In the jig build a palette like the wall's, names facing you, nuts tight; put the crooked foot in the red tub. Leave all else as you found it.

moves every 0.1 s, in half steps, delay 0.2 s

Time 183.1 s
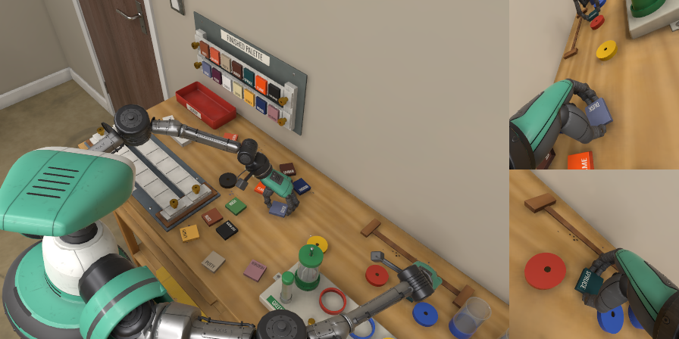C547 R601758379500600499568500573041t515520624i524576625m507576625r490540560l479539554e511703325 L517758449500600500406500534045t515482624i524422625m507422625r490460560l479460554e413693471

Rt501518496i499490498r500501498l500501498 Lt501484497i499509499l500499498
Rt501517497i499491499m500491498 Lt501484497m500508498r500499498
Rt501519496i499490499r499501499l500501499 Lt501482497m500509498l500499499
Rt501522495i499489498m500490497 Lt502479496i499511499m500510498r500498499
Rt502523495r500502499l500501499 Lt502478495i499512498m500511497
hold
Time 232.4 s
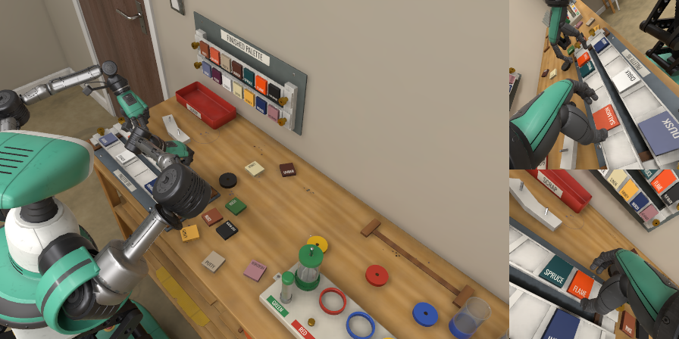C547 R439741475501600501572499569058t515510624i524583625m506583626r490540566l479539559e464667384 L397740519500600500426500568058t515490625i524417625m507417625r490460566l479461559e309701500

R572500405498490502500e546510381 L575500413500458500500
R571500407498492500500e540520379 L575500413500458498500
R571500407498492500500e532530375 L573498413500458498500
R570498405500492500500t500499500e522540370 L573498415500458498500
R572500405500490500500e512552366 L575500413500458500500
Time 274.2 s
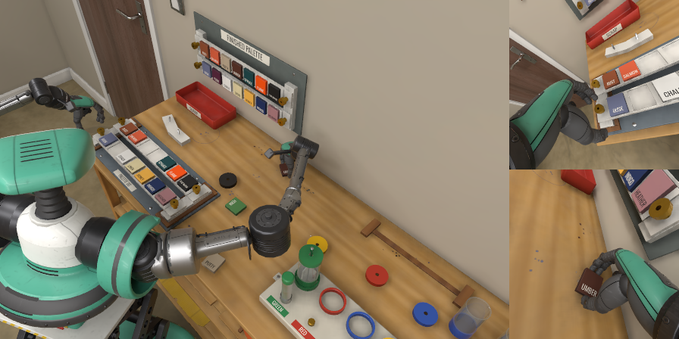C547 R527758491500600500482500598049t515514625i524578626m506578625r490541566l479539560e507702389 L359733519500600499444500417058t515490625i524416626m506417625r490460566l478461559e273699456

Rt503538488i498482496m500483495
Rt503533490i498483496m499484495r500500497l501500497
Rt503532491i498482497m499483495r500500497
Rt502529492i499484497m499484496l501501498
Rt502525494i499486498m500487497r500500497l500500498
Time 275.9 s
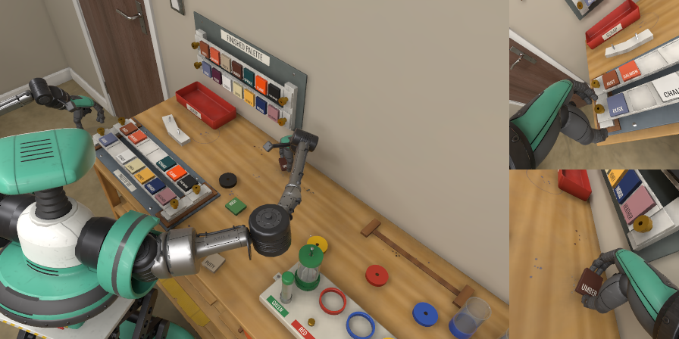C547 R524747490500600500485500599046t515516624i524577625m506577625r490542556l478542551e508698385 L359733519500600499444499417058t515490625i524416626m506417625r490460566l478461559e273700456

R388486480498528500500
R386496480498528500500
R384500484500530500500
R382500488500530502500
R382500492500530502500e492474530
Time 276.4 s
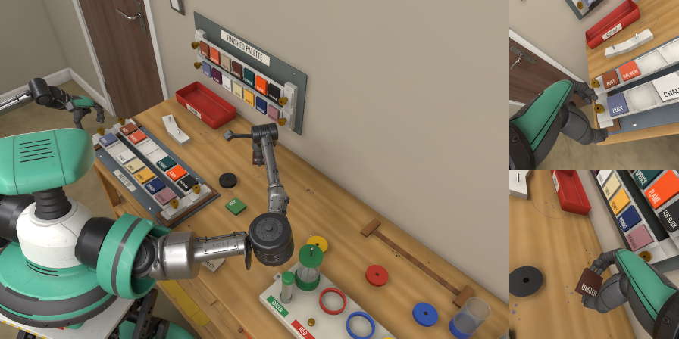C547 R497740486501600500507500600046t515517624i524577625m507577625r490543556l478542551e508696378 L359733519500600499444499417058t515490625i524416626m506417625r490460566l478461559e273699456

R382500498498530502500
R384500506498530500500
R384500512500530500500
R384500520500530502500e458454599
R384500524500530502500e444450605
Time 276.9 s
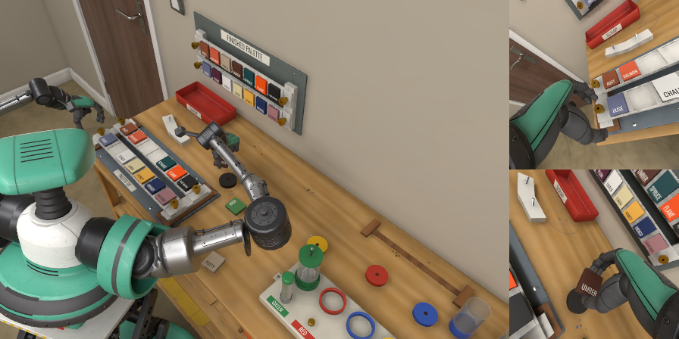C547 R467740486501600500533500594046t515517624i524577625m507577625r490543556l478542551e504688392 L359733519500600499444500417058t515490625i524416626m506417625r490460566l478461559e273700456

R386500530500530502500e428456611
R389500536500530500500e420468609
R391500540500530500500e410478605
R391500540500530500500e398482598
R395500538500528502500e393490586
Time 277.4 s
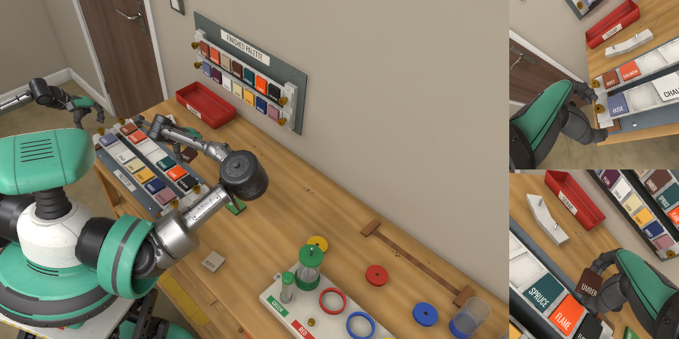C547 R438740493501600500557500582046t515517624i524577625m507577625r490543556l478542551e486678420 L359733519500600500444500417058t515490625i524416626m506417625r490460566l478461559e273699456

R403502534500524502500
R432512523500518500500 L500498498
R464524513500510500500
R488528504
R498526500
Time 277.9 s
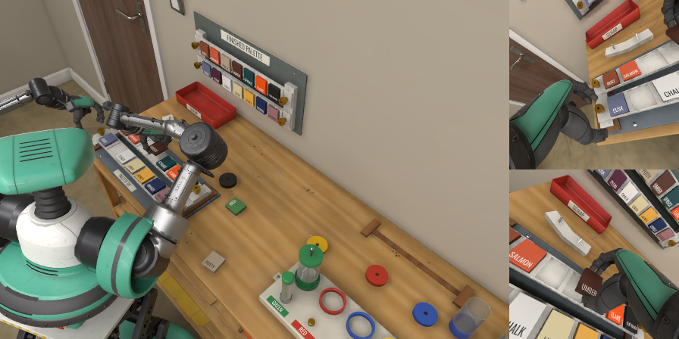C547 R416742501501600499573500568046t515517624i524577625m507577625r490543556l478542551e465678435 L358733519500600499444499417058t515490625i524416626m506417625r490460566l478461559e273699456

R500516500
R500506500
hold
hold
R502502498500502498500
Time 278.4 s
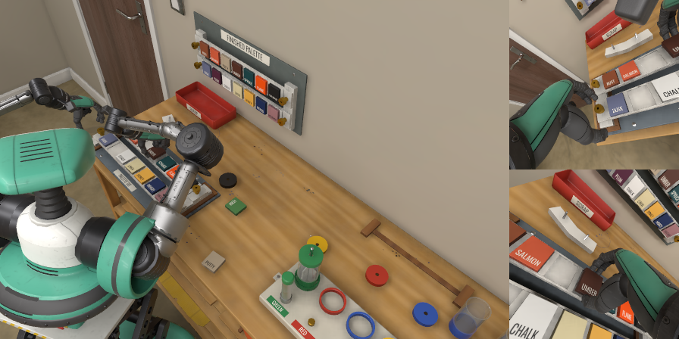C547 R415746502500600500574500568046t515517624i524577625m507577625r490543556l478542551e464680436 L359733519500600499444500417058t515490625i524416626m506417625r490460566l478461559e273699455

R500504498500502496500
R500506498
R500506498
R500506498
R500506500t502517497i499492499m499492498
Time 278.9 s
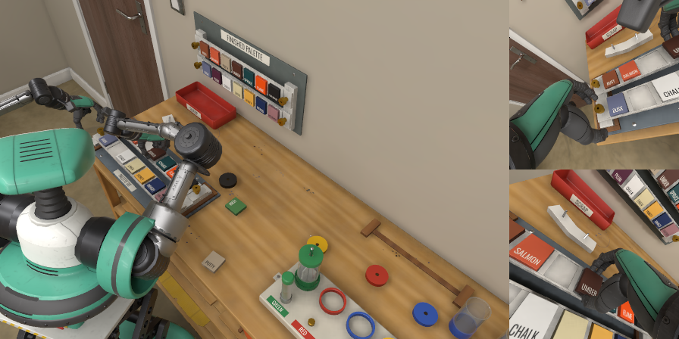C547 R415748502502600500574499567046t515517624i524577625m507577625r490543556l478542551e464681437 L358733519500600499444500417058t515490625i524416626m506417625r490460566l478461559e273699456

R500506500t501506500i500497500m500497500
R500504500t500499500i500501500m500501500
Rt499499500i500501500
Rt500499500i500502500m500502500
Rt500498500i500502500m500503500
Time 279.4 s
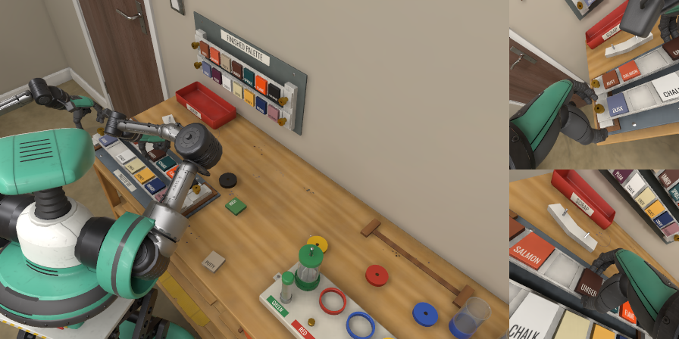C547 R415749502502600500574499567049t516514625i524579625m506578625r490543556l478542551e464681437 L359733519500600499444500417058t515490625i524416626m506417625r490460566l478461559e273699455

Rt500495500i500505500m500506501r500499502l500499501
Ri500503500m500507501r500497503
R500500500t500498500i500502500m500503500r500498506l500499504
R500496500r500499504l501499503
R502476498m500499500r500500503l501499506
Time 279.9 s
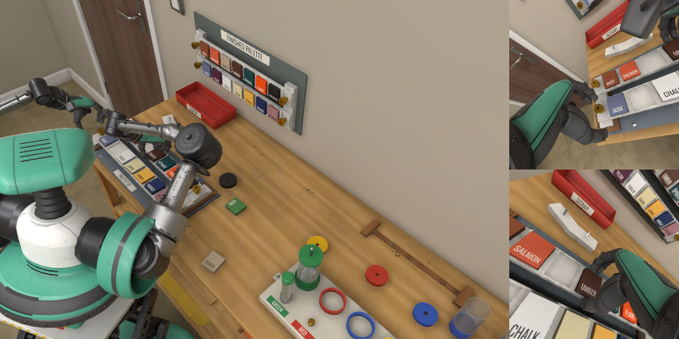C547 R415749502502600500574499567059t515510625i524583625m507585626r490540559l478541552e464681437 L359733519500600499444499417058t515490625i524416626m506417625r490460566l478461559e273699456

R510456496500498500500r500500502e510474484
R536452485500488500500r500500502l500499504
R564462473500478500500r500500502l500500502
R587478465500470502500r500500502
R595492462500466502500i500501500r500500502e603504416
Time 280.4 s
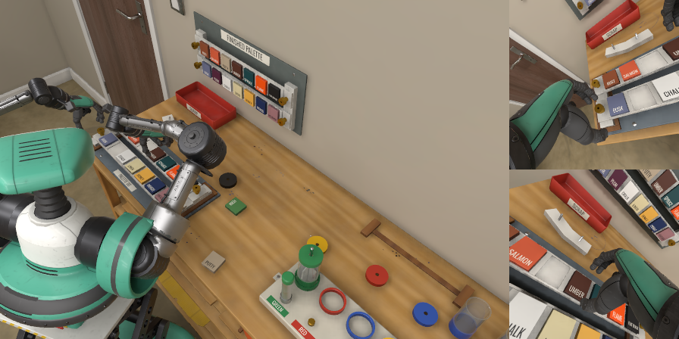C547 R422741499502600500569499573058t516510625i524583625m506584625r490540564l478539559e472677431 L358733519500600499444500417058t515490625i524416626m506417625r490460566l478461559e273699455

R599498462500466502500r500500502e597510406
R595498462500466500500
R589498465500468500500
R582500469500472502500
R562500475500480502500
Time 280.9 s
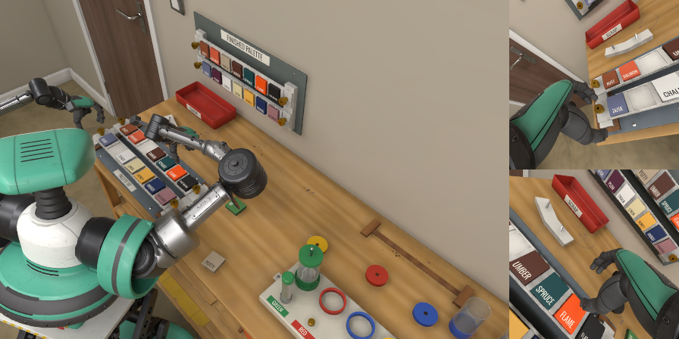C547 R446740490501600500544499590058t516510625i524584625m506584625r490540566l479539559e496681407 L359733519500600499444500417058t515490625i524416626m506417625r490460566l478461559e273700456

R542500483500486500500
R520500492
R506500498
hold
hold
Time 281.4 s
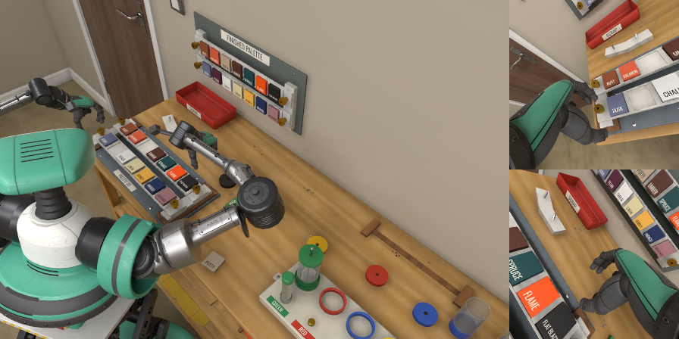C547 R455740486500600501534499594058t516510625i524584625m506584625r490540566l479539559e502686396 L359733519500600499444500417058t515490625i524416626m506417625r490460566l478461559e273700456

B500500499
B499496490
B496490473
B493483454
B490478442
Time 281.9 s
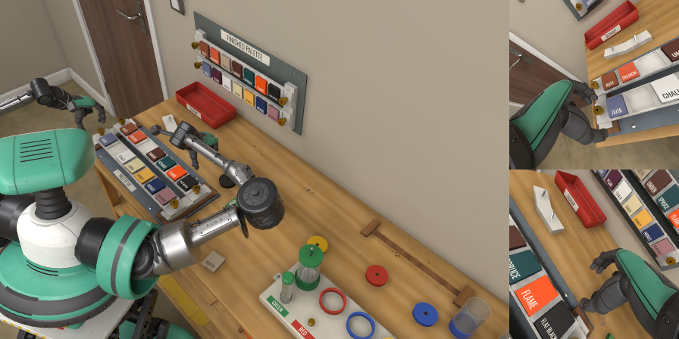C547 R459740483501600500537500593058t516510625i524584625m506584625r490540566l479539559e504686392 L364733519500600499441500419058t515490625i524416626m506417625r490460566l478461559e277700458

B490476438
B490478442
R498498500500498500500 B493484453
B496490472
B499495486
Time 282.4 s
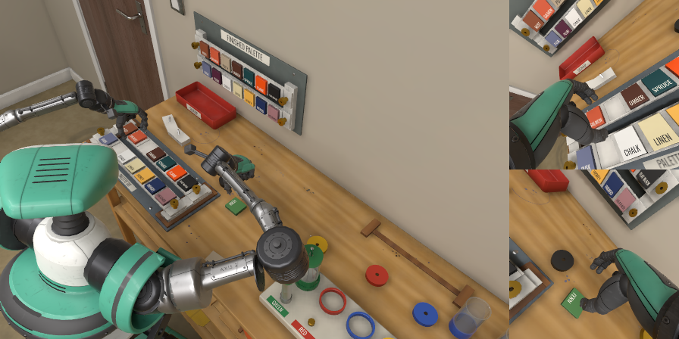C547 R489740455500600501554500584058t516510625i524584625m506584625r490540566l479539559e513686357 L402733509499600500426499432058t515490625i524416626m506417625r490460566l478461559e304700467

B499493483
B498487466
B497480448
B496476439
B496475439
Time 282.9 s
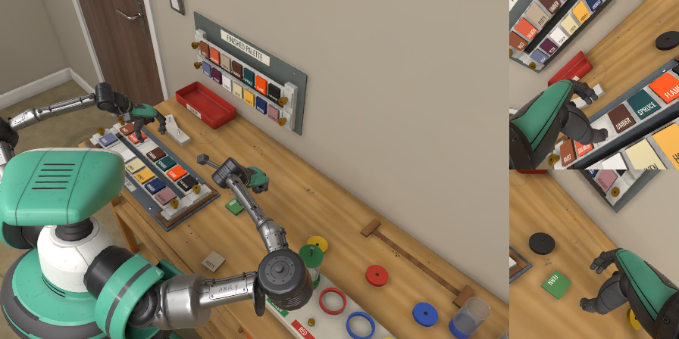C547 R500740441501600500563500578058t516510625i524584625m506584625r490540566l479539559e516686340 L420733504500600499420500440058t515490625i524416626m506417625r490460566l478461559e319700472

B496478447
B497485462
B499494481
R494498504
hold
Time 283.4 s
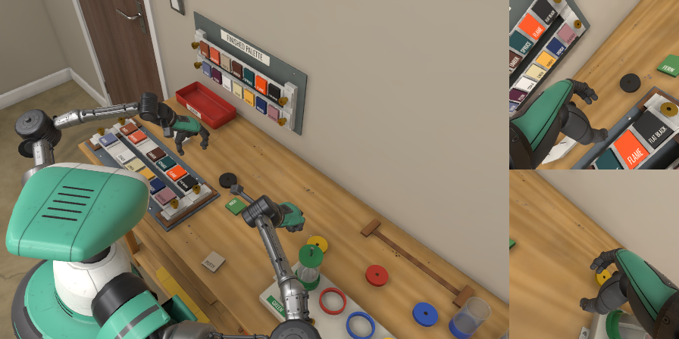C547 R519740413500600501574500567058t516510625i524584625m506584625r490540566l479539559e517686313 L450732489499600500411499454058t515490625i524416626m506417625r490460566l478461559e344699474

hold
hold
hold
hold
hold
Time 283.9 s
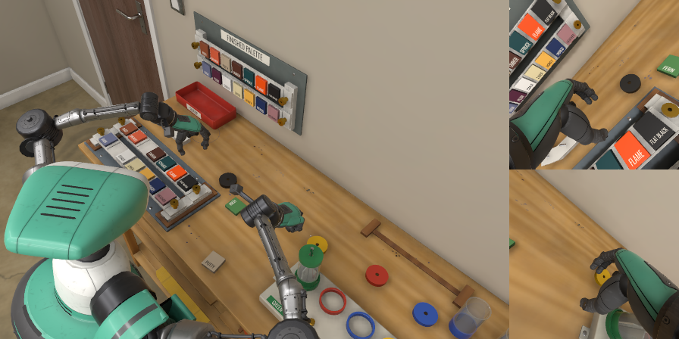C547 R518740414500600500574500567058t516510625i524584625m506584625r490540566l479539559e517686314 L449733490500600500411500454058t515490625i524416626m506417625r490460566l478461559e344700475

hold
hold
hold
R502474498 L506504474500496500500
R506444496 L511508448500492500500t500501500m500499500
R516416490500502500500 L519512418500488500500
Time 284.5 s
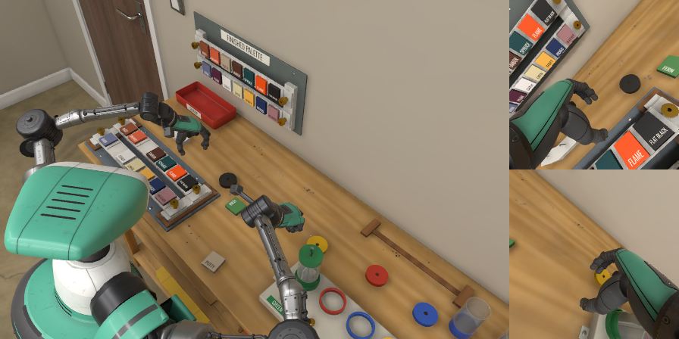C547 R518739414500600500574500567058t516510625i524584625m506584625r490540566l479539559e517686313 L449733490500600500411500454058t515490625i524416626m506417625r490460566l478461559e344700475

R530404484500504500500 L522516400500486500500
R554410471500508500500e488482476 L524518390500486500500
R573426461500510500500e490492470 L524520390500486500500i500499500
R589452453500512500500e491502466 L526518390500484500500
R597472448500512500500 L526518390500484502500t500501500m500499500e594464515
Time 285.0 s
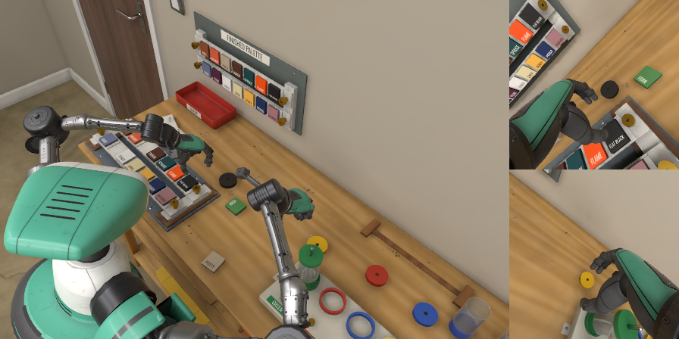C547 R526719410500600500577500564058t516510625i524584625m506584625r490540566l479539559e514682308 L454737467500600500417500444059t515490625i524416626m506416625r490460566l478461559e353697478

R601488446500514500500 L526518390500484502500e608462506
R603496444500514500500 L526518390500484500500i500499500e618464498
R601500444500514498500 L524520388500484500500e630470486
R599500440500514498500 L524520390500484500500t500501500e636474474
R597498436500514498500 L524518390500484500500e639478458
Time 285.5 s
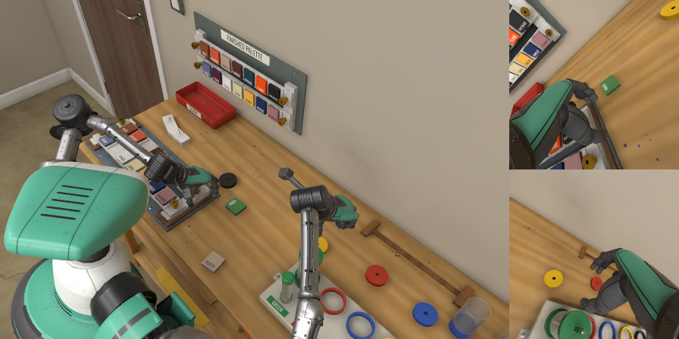C547 R552713396499600500584500555058t516510625i524584625m506584625r490540566l479539559e513686301 L461742439500600500426500433061t515491625i524415626m506415625r490460566l478461559e381688478

R595498432500514500500 L526518390500484500500m500499500e637482444
R591500429500514500500 L524518394500484500500e627488434
R587498427500514498500 L522516402500486500500
R585500423500514498500 L515512424498490500500
R583498421500514498500 L509508450498494500500
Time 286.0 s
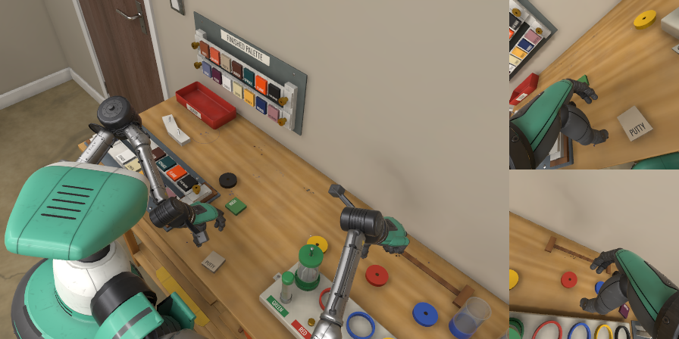C547 R576713379499600501590500544058t516510625i524584625m506584625r490540566l479539559e513689297 L467747411500600501436500423062t515492625i524415626m506414625r490460566l478461559e415684464

R579498417500514500500 L504504476500496498500
R573498415498514500500
R571498411498514498500e498498498 L500500500500500500500
R571500409500514498500
R569508409500514498500 L500498500
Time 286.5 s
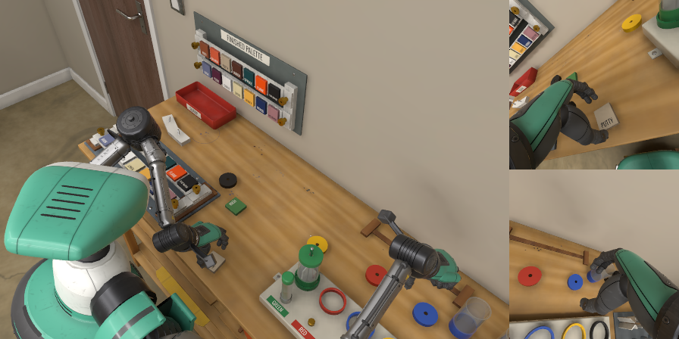C547 R596714358499600500594501533058t516510625i524584625m506584625r490540566l479539559e513691297 L469748402500600501440501420062t515492625i524415626m506414625r490460566l478461559e421685458

R567522411500514500500
R563540417500512500500
R555560427500510498500
R543584443498508498500
R531598459500508498500e502528492
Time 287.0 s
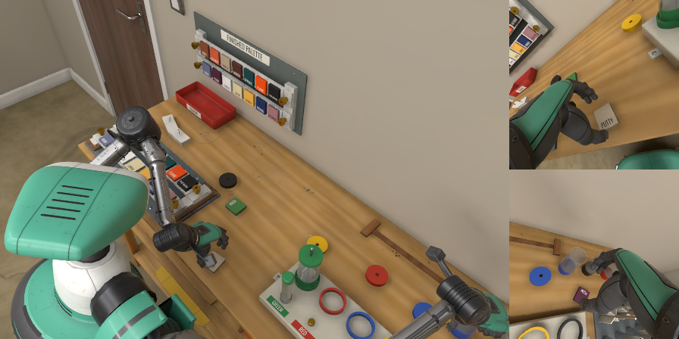C547 R613719335499600501598501522058t516510625i524584625m506584625r490540566l479539559e514693299 L469748402500600500439500420062t515492625i524415626m506414625r490460566l478461559e421685459

R518604478e502526488
R508598490
R500580498
R500552500
R498526500
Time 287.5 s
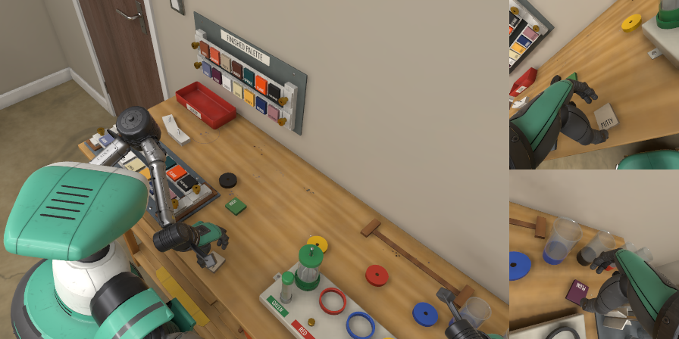C547 R619744327500600500598500518058t516510625i524584625m506584625r490540566l479539559e515700297 L469748402500600500439500420062t515492625i524415626m506414625r490460566l478461559e421685459

R498508500500500500500
hold
R500498500
hold
R500502500 L500504500
R498520498 L500522500
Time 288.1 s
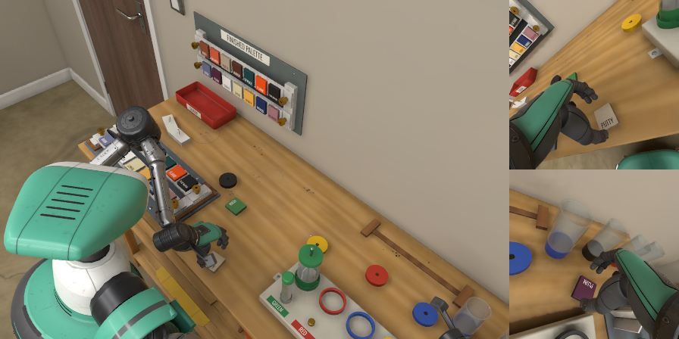C547 R619749327500600500598500518058t516510625i524584625m506584625r490540566l479539559e515701297 L469748402500600500439500420062t515492625i524415626m506414625r490460566l478461559e421685459

R498538498 L500540502
R498546498 L500546502
R498538500 L500538502
R498520500 L500520500
hold
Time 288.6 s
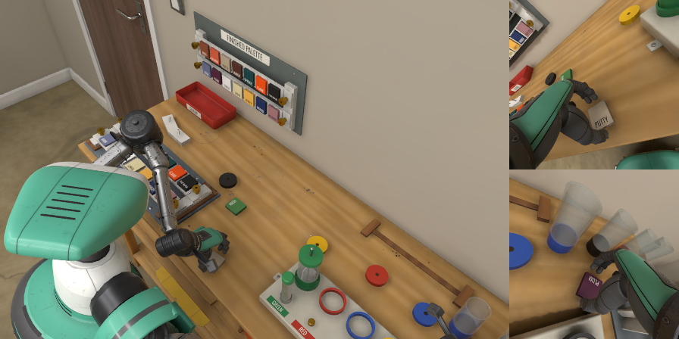C547 R619757327500600500598500518058t516510625i524584625m506584625r490540566l479539559e515703296 L469757402500600500439500420062t515492625i524415626m506414625r490460566l478461559e423689458

R500498500
Rt499502500i500497500m500497500 L500500500t500499500i500502500m500503500
R500500500t499505500i500495500m500495500 Lt500493500i500508500m500508500
Ri500495500m500495500 Lt500489500i500511500m500511500
Rt500504500i500495500m500495500 L498500500t500497500i500501500m500502500
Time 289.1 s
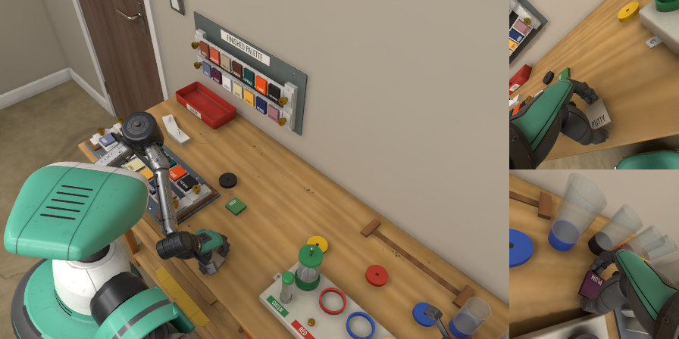C547 R619758327500600500598500518054t515512625i524581625m506581626r490540566l479539559e515704296 L469758402500600500439500420058t515490625i524417626m506417625r490460566l478461559e423689458

R500500500t500504500i500495500m500495500 L498500500498500500500t501484497i499507499m500507498r500500498l501499499
Rt501506499i499497500m500497499 Lt502470493i499514497m500513496r500500497l501499497
Rt502522496i499491499m500491497r500500498l500500498 Lt503464489i498519496m500518494
Rt503535491i498485497m499485495r500500497 Lt503467490r500500497l501500498
Rt503535490i498483496m499484495r500500497l501500497 Lt503467490i498520496m499519495r500500497l500500498
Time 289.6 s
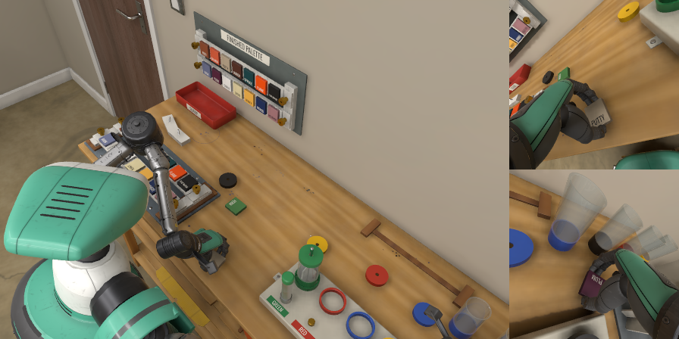C547 R619758327500600500598500518047t515515624i524577625m507577625r490540566l478539559e515704296 L469758402500600500439500420045t515482624i524422625m506422625r490460563l479460557e423689459

Ri498482496m499482495r500500497 Lt502470492i499519497m499518496l500500498
Rt502530492i499483497m500484496r500500497l501501498 Lt502473493i499517497m499516496r500500497l500500498
Rt502527493i499485497m500485496r500500497l500500498 Lt501476495i499513498m500513497l500499498
Rt501524495i499487498m500487497r500500497l500500498 Lt501480496i499511498m500510497r500499497l500499498
Rt501520496i499489498m500489497l500500498 Lt501484497i499509499m500509498l500499498
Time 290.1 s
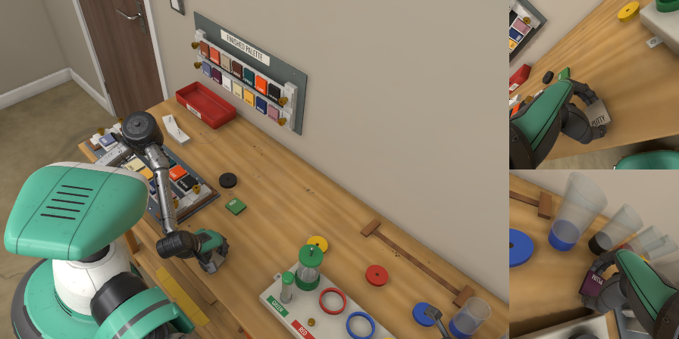C547 R619758327500600500598500518045t515516624i524577625m506577625r490540561l479540555e515704296 L469758402500600500439500420045t515483624i524423625m506423625r490460559l479460554e423689459

Rt500518497i499490499m500491498r500501497l500501498 Lt501486498i500508499m500508499r500499498l500499498
Rt500516497i499491499l500501498
Rt500515497i499492499m499492498l500501498 Lt501482497i499509499m500509498r500499499
R498496500t501516497r499501499 L500498500t501480496i499510498m500510497
R496476502500498500500t501519497i499491499m499490498l500501499 L500478502r499499499e492484502
R488454510500494500500t502523496i499489498m500489497r500502499 L502452508500502500500t501479496r499499499e482476508
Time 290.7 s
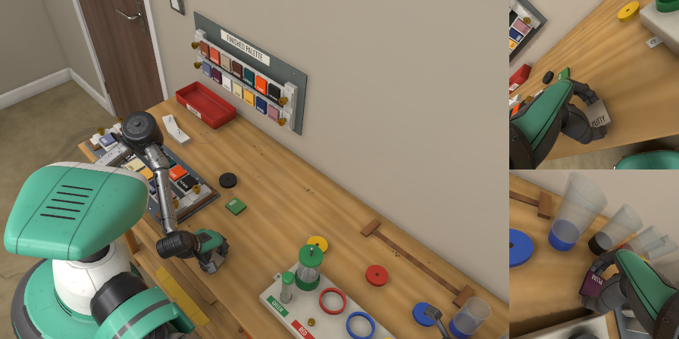C547 R619758327500600500598500518046t514516624i524577625m506577625r490541557l478541552e515704296 L469758402500600500439500420046t515484624i524423625m506423625r490458557l478458551e423689459

R464444531500482500500t502524495i499488498m500488497 L508430528500506500500t501478496e460468525
R439448547500470500500 L515424548500508500500t502477496i499510499e447470535
R425450561500464500500t502523496 L519422558500508498500m499510497
R421452563500462500500 L517428554500508500500
R421454563500460500500t502522496i499489498m500489497 L515444542500508500500i499511498
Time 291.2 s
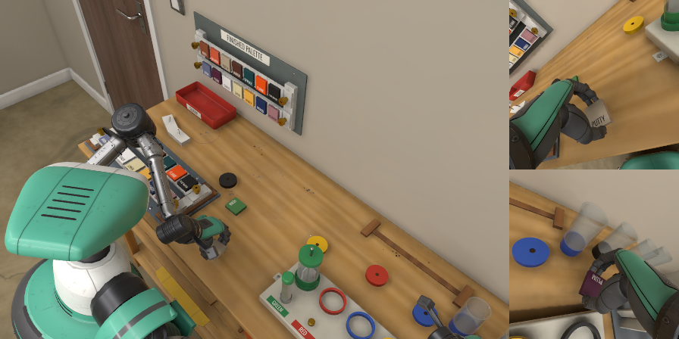C547 R610748334500600500595500532046t514516624i524576625m506576625r490543556l478542551e511702289 L472743409500600500436500423046t515484624i524423625m507423625r490457556l478458551e413682464

R421454563500460500500 L510464530500506500500t501479496
R421454565500460502500t501520496i500490498m500490497 L506482514
R421454565500460502500m499490498
R421452563500460502500 L500498500
R419454563500460502500i499491499
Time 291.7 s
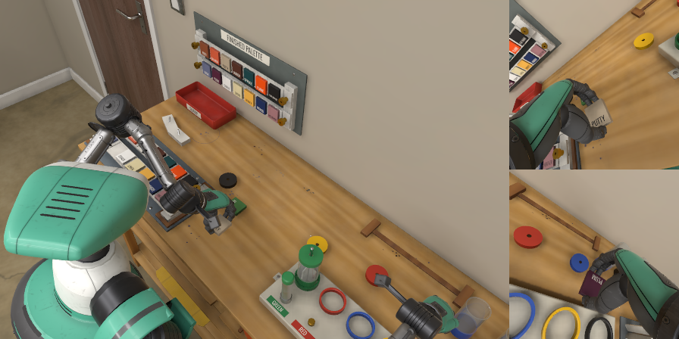C547 R591736351501600500578500562046t514516624i524576625m507576625r490543556l478542551e507703283 L474733417500600500433500426046t515484624i524423625m506423625r490457556l478458551e407681468

R419454565500460502500
R421454565500460502500e504482510 Le498500500
R421454565500460502500e506480516
R421452565500460502500e508478520
R421456563500460502500e512482524
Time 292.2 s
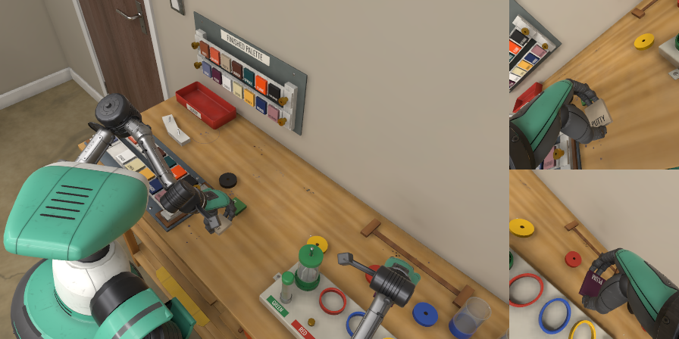C547 R571724367501600500552500585046t514516624i524577625m506577626r490543556l478542551e508699285 L474733417500600500433500426046t515484624i524423625m506423625r490457556l478458551e407681468

R423454563500460500500e512476526 Le498496498
R421454563500460500500
R421454561500462502500
R425456559502464502500
R435462555500466502500t502519497
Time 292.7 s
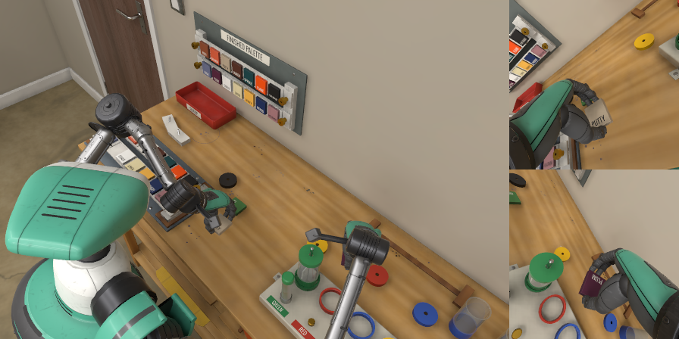C547 R551713383501600499519500598046t514516624i524577625m506577626r490543556l478542551e511693292 L474733417500600500433500426046t515484624i524423625m506423625r490457556l478458551e407681467

R451470543500474500500
R466480529500482500500
R482490512
hold
hold
